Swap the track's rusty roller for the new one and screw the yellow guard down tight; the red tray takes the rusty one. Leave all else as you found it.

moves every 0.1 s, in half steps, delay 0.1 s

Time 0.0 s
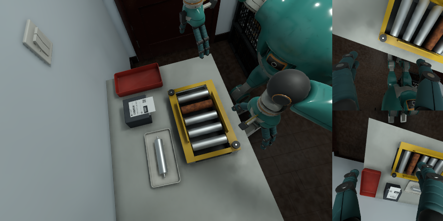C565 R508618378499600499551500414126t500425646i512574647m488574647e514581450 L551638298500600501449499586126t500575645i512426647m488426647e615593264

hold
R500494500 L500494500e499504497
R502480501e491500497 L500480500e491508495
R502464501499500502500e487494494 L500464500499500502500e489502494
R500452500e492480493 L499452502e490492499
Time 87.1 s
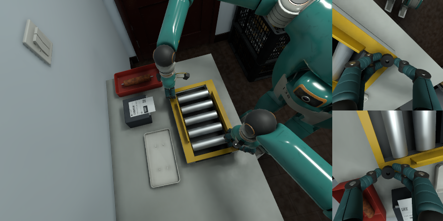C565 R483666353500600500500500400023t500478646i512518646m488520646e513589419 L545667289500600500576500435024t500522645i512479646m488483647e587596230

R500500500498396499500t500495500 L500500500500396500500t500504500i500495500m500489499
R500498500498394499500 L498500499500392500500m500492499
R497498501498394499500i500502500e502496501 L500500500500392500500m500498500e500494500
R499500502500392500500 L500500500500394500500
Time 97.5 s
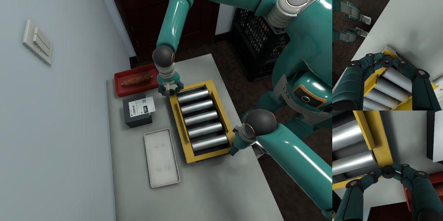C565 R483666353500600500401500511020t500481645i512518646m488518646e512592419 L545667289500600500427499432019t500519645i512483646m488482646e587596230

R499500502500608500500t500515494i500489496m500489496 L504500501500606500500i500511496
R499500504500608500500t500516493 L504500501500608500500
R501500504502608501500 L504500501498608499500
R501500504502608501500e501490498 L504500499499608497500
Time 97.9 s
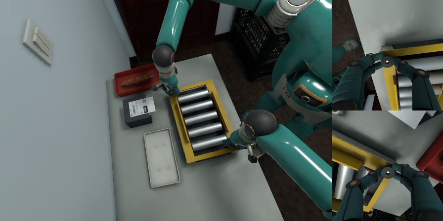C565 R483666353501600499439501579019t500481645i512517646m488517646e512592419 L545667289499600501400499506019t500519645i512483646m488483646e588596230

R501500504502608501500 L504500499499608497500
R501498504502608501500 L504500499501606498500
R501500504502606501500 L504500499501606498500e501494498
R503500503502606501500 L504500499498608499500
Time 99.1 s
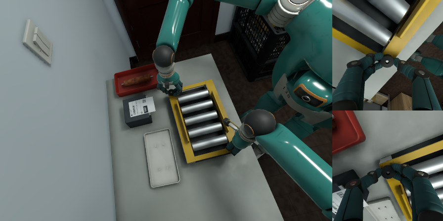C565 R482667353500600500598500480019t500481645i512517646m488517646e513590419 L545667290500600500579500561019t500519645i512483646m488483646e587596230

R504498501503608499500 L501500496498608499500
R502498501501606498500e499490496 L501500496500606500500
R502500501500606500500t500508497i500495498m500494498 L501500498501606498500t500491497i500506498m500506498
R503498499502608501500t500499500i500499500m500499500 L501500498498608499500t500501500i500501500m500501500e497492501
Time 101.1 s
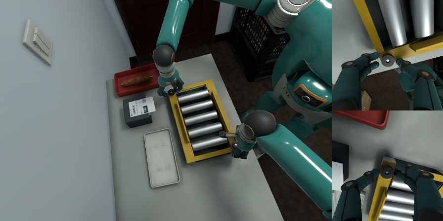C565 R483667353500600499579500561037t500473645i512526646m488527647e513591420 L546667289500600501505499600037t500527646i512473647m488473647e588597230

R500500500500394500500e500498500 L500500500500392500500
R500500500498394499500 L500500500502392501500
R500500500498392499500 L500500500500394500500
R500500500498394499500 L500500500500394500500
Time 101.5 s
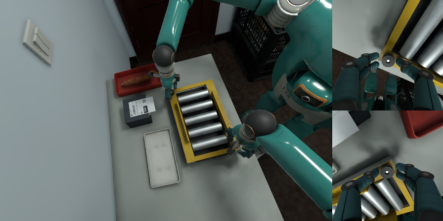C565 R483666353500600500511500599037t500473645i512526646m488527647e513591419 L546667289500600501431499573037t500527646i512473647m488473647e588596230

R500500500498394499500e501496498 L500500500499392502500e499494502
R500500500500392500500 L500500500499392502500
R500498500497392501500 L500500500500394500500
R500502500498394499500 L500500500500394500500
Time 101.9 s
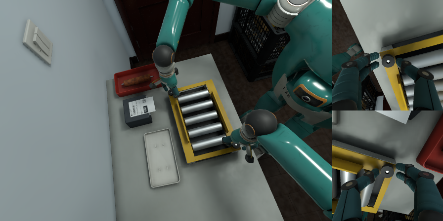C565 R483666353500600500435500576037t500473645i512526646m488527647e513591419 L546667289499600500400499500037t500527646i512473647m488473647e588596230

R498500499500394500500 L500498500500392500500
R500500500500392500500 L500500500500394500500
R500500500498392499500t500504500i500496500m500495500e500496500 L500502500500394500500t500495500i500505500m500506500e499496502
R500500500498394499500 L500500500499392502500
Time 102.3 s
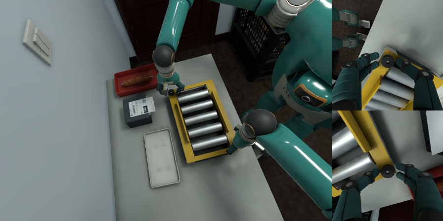C565 R483667353500600500400500506037t500473645i512526646m488527647e512592420 L546667289500600500430500428037t500527646i512473647m488473647e588597230

R500500500500394500500t500504500m500495500 L500498500499392502500t500495500i500505500
R502502501500392500500t500504500i500496500m500495500 L500500500502394501500t500495500i500505500m500506500
R500500500498416499500t500504500i500496500m500495500 L500500500502418501500t500495500i500505500m500506500
R500498500500460500500t500504500m500495500 L500500500500460500500t500495500i500505500m500506500
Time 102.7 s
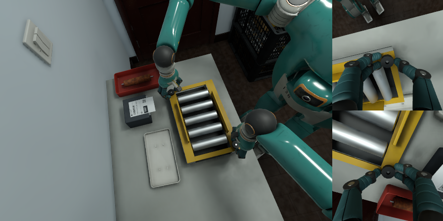C565 R483667353500600501427500432028t500477645i512522646m488522647e513592420 L546667289500600500504500400026t500522646i512479647m488479647e588597230

Rt500504500i500496500m500499500 Lt500499500i500501500m500502500
Rt500499500i500496500 Lt500493497i500505498m500506497
Rt500501500i500500501m500498499 Lt500487495i500509497m500510496
R500500500500524500500t500507498i500496499m500493498 L500502500500524500500t500482492i500512495m500514494
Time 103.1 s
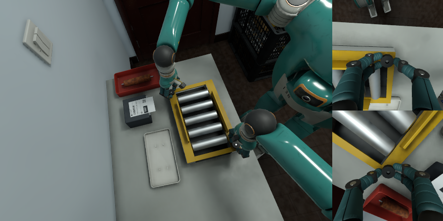C565 R483666354500600501440500420023t500480646i512519647m488520647e513592420 L545667289500600500521500402022t500520646i512481647m488481647e588597230

R500500500500566500500t500513496i500493497m500489497e499496497 L500500500500566500500t500483493m500513495
R500500500500596500500t500512496i500492497m500490497 L502500501500596500500i500512496e500494500
R500500500500606500500i500492497m500490497 L502500501500604500500
R500500500500606500500t500511496 L502500501501606498500
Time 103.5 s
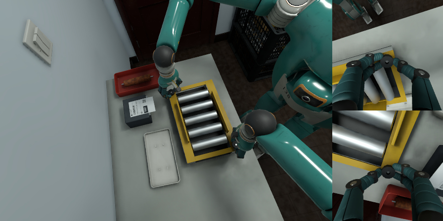C565 R483667353500600500412500452020t500481645i512518646m488518646e512592419 L545667289499600500479500402019t500519645i512483646m488482646e588597230

R500500500502606501500 L502500501499606497500
R499500502502606501500 L502500501498606499500
R499500502502606501500e500494500 L504500501500606500500
R499500502502606501500t500512495i500492497 L504500501501606498500e500494500
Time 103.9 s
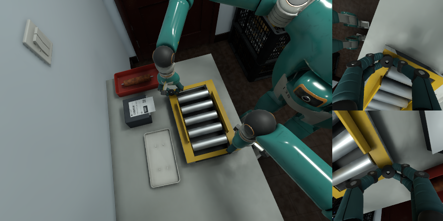C565 R483667353500600500404500529020t500481645i512518646m488517646e512592419 L545667289499600500415499447019t500519645i512483646m488483646e588597230

R499500502502606501500t500514495i500491497m500490497 L504500501499606497500
R499500504500606500500t500516493i500490496m500488496 L504500499498606499500
R501500504502606501500i500489496 L504500499500606500500
R501500504502606501500t500517493 L504500499501606498500
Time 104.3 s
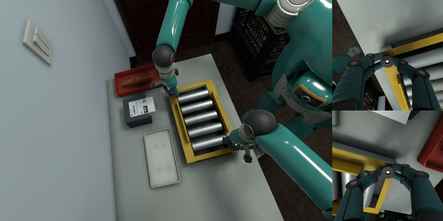C565 R483667353501600499454501589019t500481645i512517646m488517646e512591419 L545667289499600500403499523019t500519645i512483646m488483646e588596230

R501500503502606501500i500490497 L504500499499606497500
R501500504502606501500e500496500 L504500499498606499500
R501500504502606501500 L503500499498606499500
R501500504502606501500 L503500497499606497500e500494500
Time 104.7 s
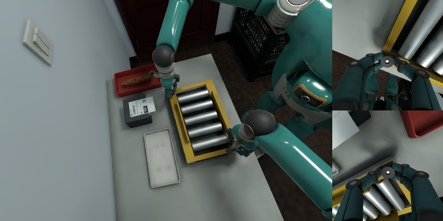C565 R482667353500600499532501595019t500481645i512517646m488517646e513591419 L545668290500600501449499586019t500519645i512483646m488483646e588597230

R502500505503606499500 L503500497499606497500
R503500503503606499500 L503500497500604500500
R503500503502606501500 L503500497500604500500
R503500503502606501500e501490498 L503500497498606499500
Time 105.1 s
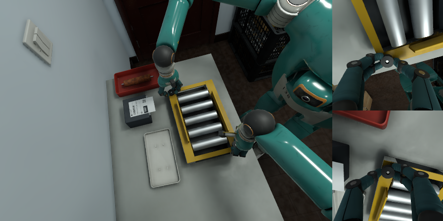C565 R482667353500600499590500543019t500481645i512517646m488517646e512591419 L545668290500600501526499597019t500519645i512483646m488483646e587596230

R503500503503606499500 L503500497498606499500
R503500503501606498500 L501500496498606499500
R503500503500606500500 L501500496498606499500
R504500501502606501500 L501500496498606499500
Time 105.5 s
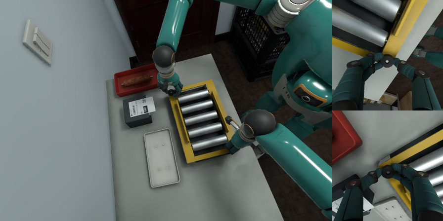C565 R482667353499600500594500466019t500481645i512517646m488517646e513590419 L545668290500600500587500549019t500519645i512483646m488483646e587596230

R504500501503606499500 L501500498499606497500
R504500501501606498500t500509497i500495498m500494498 L501500498501606498500t500491497i500505498m500506498e500492500
R504500501500606500500t500500499i500499500m500499500 L501500498500606500500t500501500i500501500m500501500
R502500501502582501500t500498500i500501500m500501500e499496497 L501500498500582500500t500502500i500499500m500499500
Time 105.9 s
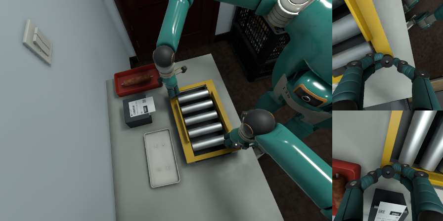C565 R482667353500600500541500409019t500481645i512517646m488517647e513590419 L545668290501600500596499471019t500519645i512483646m488483646e587596231

R502500501501540498500t500497500i500503500m500502500 L501500498500540500500t500503500i500498500m500498500
R500500500501486498500t500497500i500504500m500503500 L501500498500486500500t500503500i500496500m500496500
R500500500500434500500t500493500i500508500m500508500 L500500500500434500500t500506500i500493500m500492500
R502502501500404500500t500495500i500507500m500509500 L500500500500404500500i500492500m500492500
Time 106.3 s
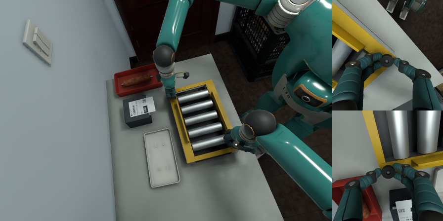C565 R482667354500600500511500401025t500478645i512520646m488520647e512590419 L546668289500600500583500444025t500522645i512480647m488480647e587596230

R502500501498396499500i500505500m500509500e500500500 L500500500499396502500i500495500m500495500
R500500500498394499500i500502500m500507500 L500500500499394502500i500498500
R500500500500394500500m500504500 L500500500500394500500e499494502
R500500500500394500500m500499500 L500498500500394500500
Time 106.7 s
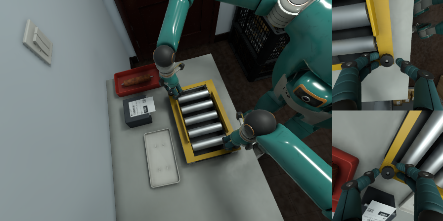C565 R483667354500600500576500436037t500473645i512526647m488528647e513590419 L546668289500600500599500516037t500527645i512473647m488473647e587597230

R500500500498394499500m500497500 L500498500500394500500
R500502500498394499500e500498500 L500502500500394500500
R498500499500394500500 L500500500499394502500
R500500500500396500500 L500500500499396502500
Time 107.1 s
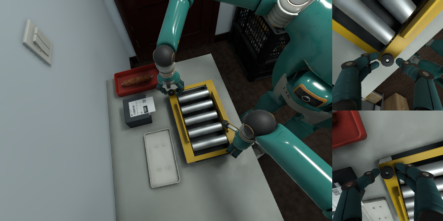C565 R483667354500600500599500510037t500473645i512526646m488527646e513590419 L546668289501600500557499582037t500527645i512473647m488473647e587596230

R500500500498396499500 L500500500500396500500
R500500500498394499500 L500500500500394500500e502496501
R500500500498394499500 L500500500499394502500
R500500500498394499500 L498500499499394502500
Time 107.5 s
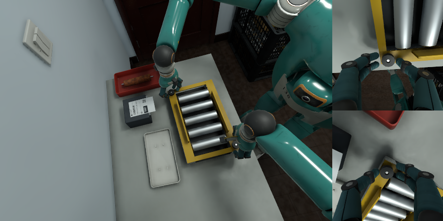C565 R483667354500600500562500578036t500473645i512526646m488527646e513591419 L546668289501600500481500598037t500527645i512473647m488473647e588596230

R500504500500394500500 L500502500502394501500
R500500500499394502500t500499500e500498500 L499500502500394500500
R500500500498394499500 L500500500500394500500
R500500500498394499500 L500500500499394502500e500496500
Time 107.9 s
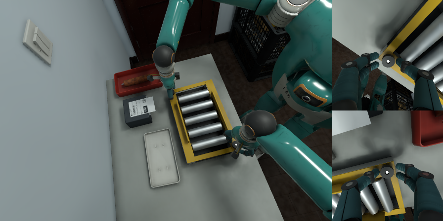C565 R483667353500600500487500599036t500473645i512526646m488527646e513591419 L545668289500600500417500555037t500527645i512473647m488473647e588597230

R500500500500394500500 L500500500499394502500
R500500500500394500500 L500500500500396500500
R500500500498396499500 L500500500500396500500
R500500500498396499500e500496500 L500500500500394500500e500498500
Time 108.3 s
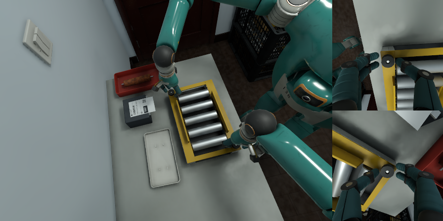C565 R483667354500600500420500560037t500472645i512526646m488527646e512592419 L545668289500600500402500479037t500527645i512473647m488473647e588597230

R500500500500394500500 L502500501502394501500
R501500498500394500500t500504500i500495500m500495500 L500500500499394502500t500495500i500505500m500505500
R501500498498394499500 L500500500500394500500
R500500500498394499500t500504500 L500500500500394500500i500505500m500505500
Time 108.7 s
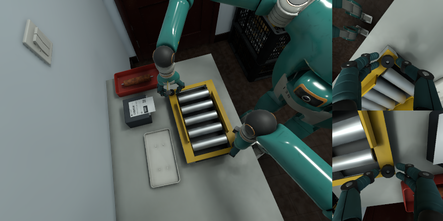C565 R483667353500600501401500485036t500473645i512526646m488526646e512592419 L546668289500600500447499415036t500527645i512474647m488474647e588597230

R499500502500394500500t500504500i500495500m500495500 L500500500500394500500t500495500i500505500m500505500e500496500
R502500501500418500500t500504500i500499500m500495500 L499500502499418502500t500495500i500505500m500505500
R502502501501460498500t500504500i500500499 L500500500499460502500t500495500i500505500m500505500
Rt500504500i500502500m500495500 Lt500501500i500505500m500505500
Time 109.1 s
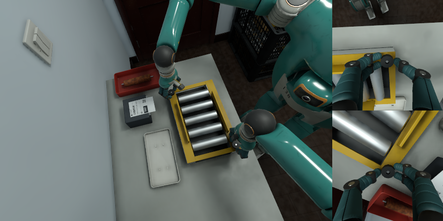C565 R483667353500600500437500423025t500478645i512521647m488520646e513593420 L545668289500600499517499402024t500521646i512480647m488480647e587597230

R500500500500500500500t500504500m500501500 Lt500497499i500502499m500503499
Rt500504499i500496500m500496499 Lt500490496i500507497m500507497
R500500500500524500500t500511495i500490497m500490496 L500500500501524498500t500480492i500513495m500513495
R501500498500564500500t500519491i500483494m500482493e499494497 L500500500501564498500t500471485i500521491m500521491
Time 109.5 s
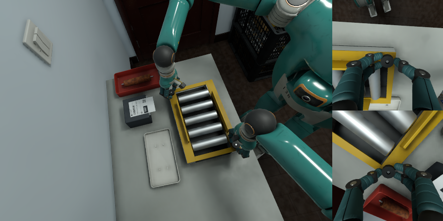C565 R483667354500600501440500420023t500481646i512522646m488520647e513593420 L545668289499600499522499402021t500520646i512482647m488482647e587597230

R501500498500592500500t500518492i500486495m500484494 L502500501500592500500t500469483i500523490m500524489
R500500500500600500500t500520491i500485495m500483494 L502498501500600500500t500469483i500523490m500524489
R498498499502600501500t500523489i500484494m500481493 L501498503500602500500
R500500500502602501500t500520491i500486496m500483494 L501498503501602498500t500470484e499492502
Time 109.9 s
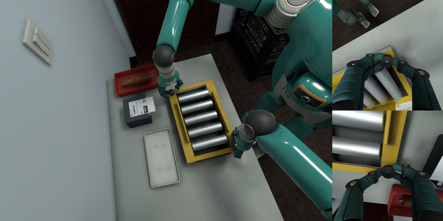C565 R483667353500600500405500468019t500482645i512518645m488517646e512592420 L545668289499600500463499407018t500518645i512483646m488483646e588597230

R499500502502602501500t500524488i500485494m500479491 L504498501501602498500
R499500502500602500500t500523489m500483493e501492498 L504498501500602500500
R499500502500602500500t500522489i500486494 L504498501500602500500
R499500502502602501500t500525487i500483493m500482492 L504498501498602499500
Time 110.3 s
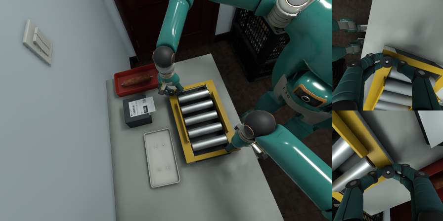C565 R483667353501600500409501542018t500482645i512518646m488516646e512592419 L545668289499600501409500459018t500518645i512484646m488483646e588597230

R499500504502602501500t500528485i500481492m500479491 L504498499498600499500
R499500504502602501500t500529484i500480492m500478490 L504498499501602498500
R499500504502602501500 L504498499501602498500
R501500504502602501500 L504498499498602499500
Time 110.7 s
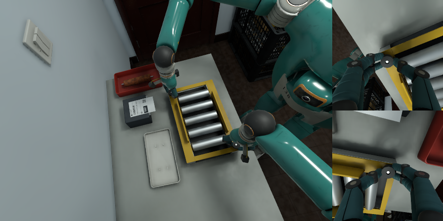C565 R483667353500600500464501593018t500482644i512517645m488516646e512592419 L545668289500600501406499533017t500518645i512484646m488483646e588597230

R501500504502602501500e501494503 L505498498498602499500
R501500504502602501500 L505498498498602499500e501492498
R501500504503590499500 L505498498500590500500
R502500505501568498500 L503498497500568500500
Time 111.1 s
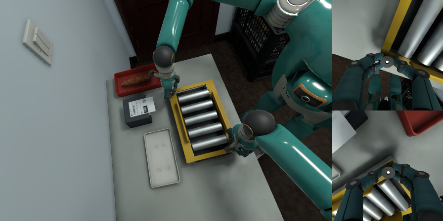C565 R482667353500600499539501592018t500482644i512517645m488516646e512591419 L545668290500600501455499589017t500518645i512484646m488484646e587597230

R502500505502554501500 L503498497498554499500
R502500505502550501500 L503498497498550499500
R502500505502550501500 L503498497498548499500
R502500505500550500500 L503498497500548500500
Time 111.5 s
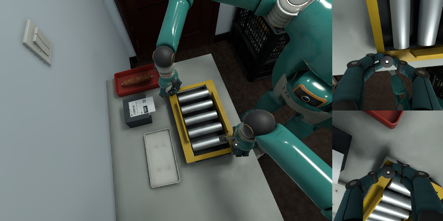C565 R482667353500600499575501566018t500482644i512517645m488516646e512591419 L545668290500600501500499600017t500518645i512484646m488483646e587596230

R502500505501550498500 L503498497500550500500
R505500504503550499500e501490498 L501498496498550499500
R505500504502542501500 L501498496498542499500
R500500500498480499500e501508504 L502500501502480501500
